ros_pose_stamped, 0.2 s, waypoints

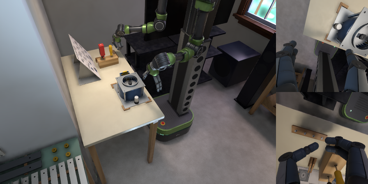R 397 -469 888, 0 0 -100, -40 92 0, 14, tips 0 -16 130, 12 15 131, -12 15 131. L 400 259 1040, 0 0 -100, 29 -96 0, 126, tips 0 75 146, 12 -74 146, -12 -74 147. Base. Camera 857 1047 1867, -29 -64 -71, -91 41 1
right_pose: {position: {x: 0.3967, y: -0.4691, z: 0.8878}, orientation: {x: 0.204, y: -0.979, z: -0.001, w: 0.001}}
right_gripper: {position: 0.0145}
right_thumb: {thumb_x: 0.0000, thumb_y: -0.0164, thumb_z: 0.1295}
right_index: {index_x: 0.0115, index_y: 0.0154, index_z: 0.1307}
right_middle: {middle_x: -0.0115, middle_y: 0.0149, middle_z: 0.1308}
left_pose: {position: {x: 0.4004, y: 0.2589, z: 1.0396}, orientation: {x: 0.989, y: 0.146, z: -0.001, w: 0.002}}
left_gripper: {position: 0.1261}
left_thumb: {thumb_x: 0.0000, thumb_y: 0.0748, thumb_z: 0.1455}
left_index: {index_x: 0.0115, index_y: -0.0743, index_z: 0.1463}
left_middle: {middle_x: -0.0115, middle_y: -0.0740, middle_z: 0.1467}
base: {forward: 0.0000, left: 0.0000, turn_left: 0.000}

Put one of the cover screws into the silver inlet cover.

right_pose: {position: {x: 0.4200, y: -0.4578, z: 0.8426}, orientation: {x: 0.254, y: -0.967, z: 0.002, w: -0.001}}
right_gripper: {position: 0.0150}
right_thumb: {thumb_x: 0.0000, thumb_y: -0.0167, thumb_z: 0.1302}
right_index: {index_x: 0.0115, index_y: 0.0157, index_z: 0.1308}
right_middle: {middle_x: -0.0115, middle_y: 0.0152, middle_z: 0.1309}
left_pose: {position: {x: 0.4007, y: 0.2589, z: 1.0394}, orientation: {x: 0.989, y: 0.146, z: -0.001, w: 0.002}}
left_gripper: {position: 0.1255}
left_index: {index_x: 0.0115, index_y: -0.0743, index_z: 0.1464}
left_middle: {middle_x: -0.0115, middle_y: -0.0739, middle_z: 0.1468}
base: {forward: 0.0005, left: 0.0000, turn_left: 0.000}
